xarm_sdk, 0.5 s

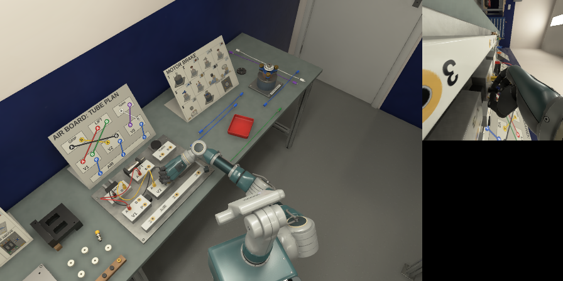R 609 150 870, 44 68 -59, -75 64 18, 1, tips 15 35 106, 18 56 109, 6 45 63, -10 43 56, -22 42 50. Base. Camera -178 224 2100, 57 -23 -79, -37 -93 0
arm.set_servo_cartesian([609.3, 150.2, 870.1, 162.8, 51.8, -144.2])
arm.set_gripper_position(6)
arm.move_thumb(14.5, 35.0, 105.9)
arm.move_index(18.3, 56.2, 109.3)
arm.move_middle(6.4, 45.1, 62.8)
arm.move_ring(-10.3, 43.2, 55.9)
arm.move_little(-22.0, 41.9, 50.5)
base.move(0.0, 0.0, 0.0)

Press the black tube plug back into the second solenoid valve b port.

arm.set_servo_cartesian([609.9, 149.9, 870.3, 162.6, 51.6, -144.3])
arm.set_gripper_position(140)
arm.move_thumb(17.0, 26.2, 105.6)
arm.move_index(16.7, 71.2, 107.7)
arm.move_middle(6.4, 43.7, 73.8)
arm.move_ring(-10.1, 39.7, 66.1)
arm.move_little(-21.0, 39.3, 58.5)
base.move(0.0, 0.1, 0.0)
